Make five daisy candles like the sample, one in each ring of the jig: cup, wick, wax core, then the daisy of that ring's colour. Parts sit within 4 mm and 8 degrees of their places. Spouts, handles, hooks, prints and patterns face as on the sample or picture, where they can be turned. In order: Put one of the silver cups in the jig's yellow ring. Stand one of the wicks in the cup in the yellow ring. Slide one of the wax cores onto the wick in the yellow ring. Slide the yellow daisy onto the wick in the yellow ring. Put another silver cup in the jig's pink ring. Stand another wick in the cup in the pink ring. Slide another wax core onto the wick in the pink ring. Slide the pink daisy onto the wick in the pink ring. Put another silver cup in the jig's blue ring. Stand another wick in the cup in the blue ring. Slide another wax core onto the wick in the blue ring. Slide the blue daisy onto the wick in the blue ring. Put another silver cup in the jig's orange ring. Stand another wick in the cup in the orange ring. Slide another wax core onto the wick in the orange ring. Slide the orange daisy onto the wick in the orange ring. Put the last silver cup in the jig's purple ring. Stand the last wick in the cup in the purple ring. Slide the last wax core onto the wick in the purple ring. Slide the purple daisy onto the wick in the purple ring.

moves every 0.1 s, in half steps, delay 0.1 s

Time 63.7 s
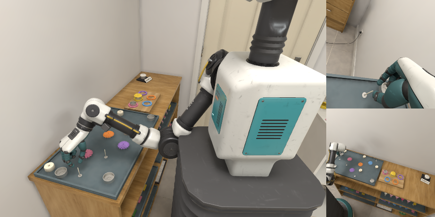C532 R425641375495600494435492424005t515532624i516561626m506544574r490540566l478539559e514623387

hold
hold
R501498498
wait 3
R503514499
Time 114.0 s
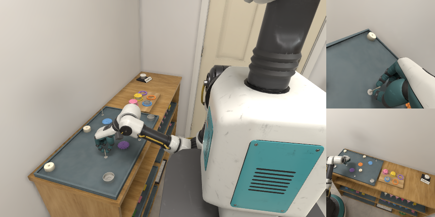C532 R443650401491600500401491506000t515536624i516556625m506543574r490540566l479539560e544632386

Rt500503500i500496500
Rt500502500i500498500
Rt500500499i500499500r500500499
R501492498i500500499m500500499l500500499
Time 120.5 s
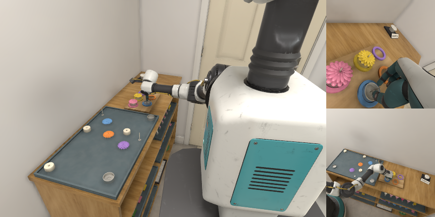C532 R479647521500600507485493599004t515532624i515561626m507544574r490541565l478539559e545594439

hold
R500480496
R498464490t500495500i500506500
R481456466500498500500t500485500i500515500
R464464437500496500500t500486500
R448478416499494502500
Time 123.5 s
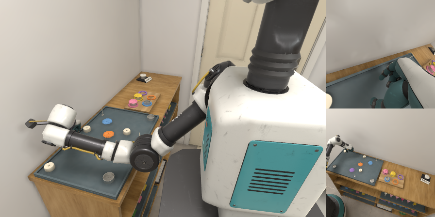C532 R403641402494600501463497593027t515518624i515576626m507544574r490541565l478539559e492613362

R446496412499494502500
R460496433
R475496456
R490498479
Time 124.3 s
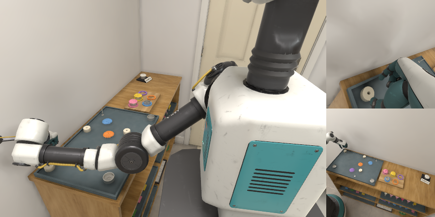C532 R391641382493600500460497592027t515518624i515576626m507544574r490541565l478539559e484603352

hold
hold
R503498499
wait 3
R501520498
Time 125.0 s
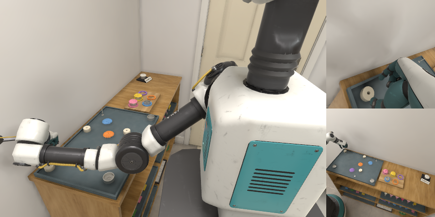C532 R391641382493600500460498592027t515518624i515576626m507544574r490541565l478539559e485603353

R501544498
R503556499500498500500
R501550498
R502538496
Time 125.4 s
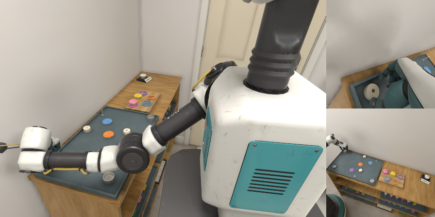C532 R391650382493600500460498591027t515518624i515576626m507544574r490541565l478539559e485604353

R502522496
R504508497
hold
hold
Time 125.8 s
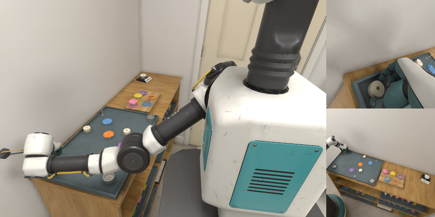C532 R391655382493600500459498591027t515518624i515576626m507544574r490541565l478539559e485605354

hold
Rt500506500i500494500
hold
R501496498i500494500
Rt500501500
Rt500503500i500494499m500500499
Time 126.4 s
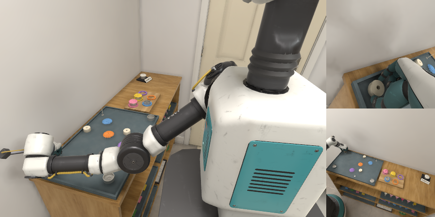C532 R391655382493600499459498591020t515522624i515571626m507544574r490541565l478539559e485605354

Rt500506499i500493498m500500497r500500497l501501498
Rt500508499i500493499
Rm500500497l501500497
Ri501494499m500500497r500500497l500500498
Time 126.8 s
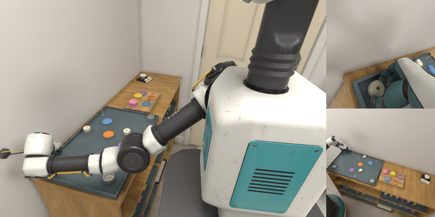C532 R391655382493600499459498591019t515522625i515570626m507544571r490541563l479540557e485605354

Rm500500497l500500498
hold
R501494498t501506499m500500497r499501498l500501498
R504480500
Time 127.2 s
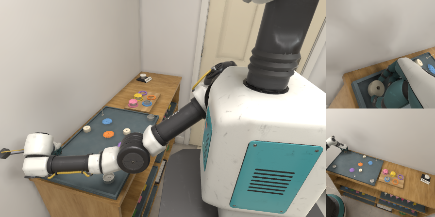C532 R391655382493600499459498591019t515523625i515570626m507544568r490541561l479540555e485605354

R507464508
R522450531500502500500
R540444558500506500500
R554444579500508500500
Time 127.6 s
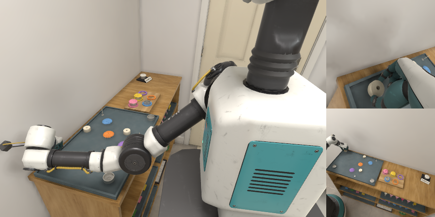C532 R394648386493600499460498592019t515522625i515570626m507544566r490541559l478541554e487606354

R560454586500508500500
R562468590501508498500
R563482592501508498500
R562490594501508498500
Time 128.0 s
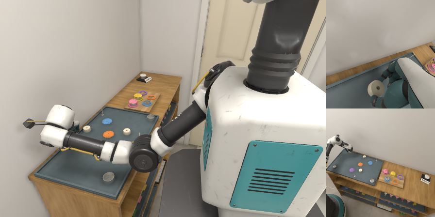C532 R405640405493600500466498594019t515522625i515570626m507544566r490541559l478541554e493613362

R564492595503508499500
R564492595502510501500
R566494596500510500500
R564492595501510498500
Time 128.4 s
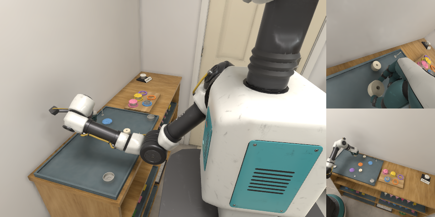C532 R418639425493600501471497596019t515522625i515570626m507544566r490541559l478541554e500619376

R564492595501508498500
R565492593501508498500
R565494593500508500500t499507499
R564492595502510501500
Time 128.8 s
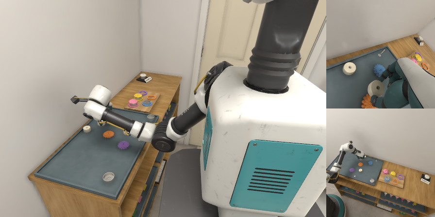C532 R431639444494600501477498597019t515522625i515570626m507544566r490541559l478541554e509621393

R566492596502510501500
R565492593501508498500
R564494595501508498500
R564492595500508500500
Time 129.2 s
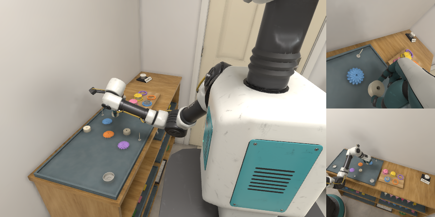C532 R442638462494600502482497598019t514522625i515570626m507544566r490541559l478541554e522617411

R564492595500510500500
R565492593500510500500
R565494593502508501500
R564492595502508501500
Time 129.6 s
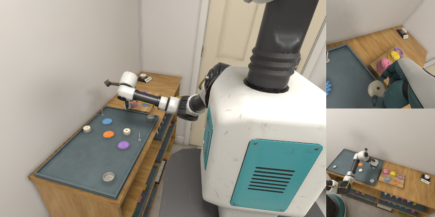C532 R456638484494600502489498599019t514522625i515570626m507544566r490541559l478541554e534608427

R564492595501508498500
R563492592501510498500
R565492593500510500500
R561492591502508501500t502507499
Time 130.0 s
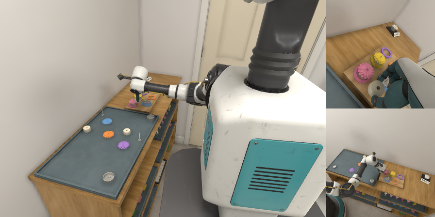C532 R469637504495600502495497600019t514522625i515570626m507544566r490541559l478541554e544595438

R556494584502508501500
R542504559
R528508534501504498500
R512508513
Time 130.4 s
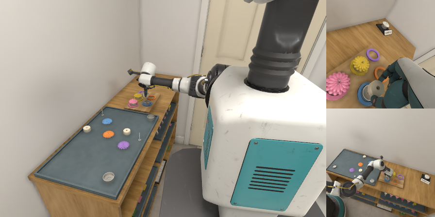C532 R478637519494600503500497600019t515522625i515570626m507544566r490541559l478541554e546588442

R504500502
R502496496502500501500
hold
hold
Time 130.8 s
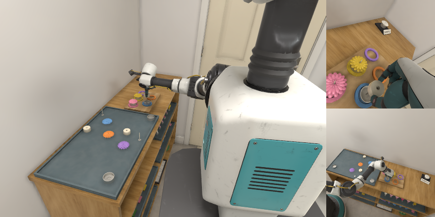C532 R479639521495600503501497600019t515522625i515570626m507544566r490541559l478541554e545589441

Rt500507499
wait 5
R502500496
R502506496
R502514496
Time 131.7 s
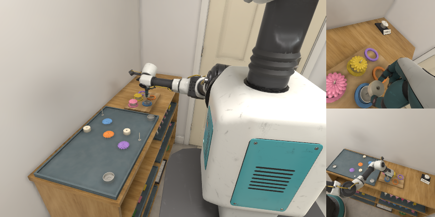C532 R479639521495600503501497600019t515522625i515570626m507544566r490541559l478541554e545589441

R500524496
R501532494
R501534494
R503530495
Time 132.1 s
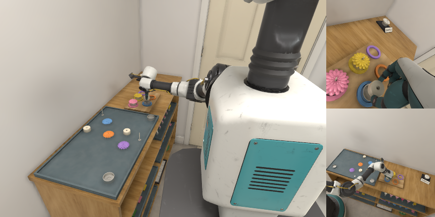C532 R479644521495600503500497600019t515522625i515570626m507544566r490541559l478541554e543593439

R502524496
R502518496t499505499i500495499
Rt500502500i500498500
Rt500499500i500501500
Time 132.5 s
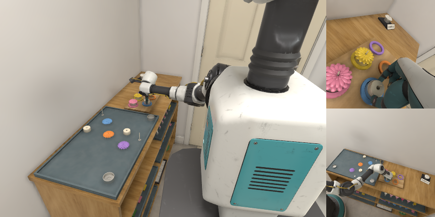C532 R479650520495600503501497600019t515522625i515570626m507544566r490541559l478541554e541596437

R502496496t500497500i500503500
Rt500495500i500505500
Rt500495500i500506500m500500504r500500502l500500502
Rt500498500i500503500m500500506l500500503
